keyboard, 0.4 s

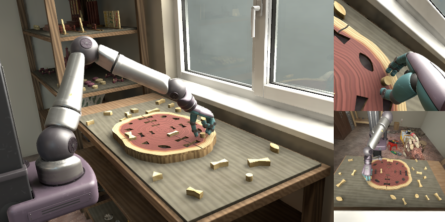R 110 514 1250, 1 100 2, 90 -2 43, 38, tips 15 21 124, 21 74 125, 4 74 126, -10 40 67, -22 39 59. Base. Camera 582, -2 31 95, 100 6 0

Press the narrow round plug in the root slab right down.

> a18 r8 s21 k4 l1 z7 thumb 0 4 1 index 2 -1 0 middle 1 0 1
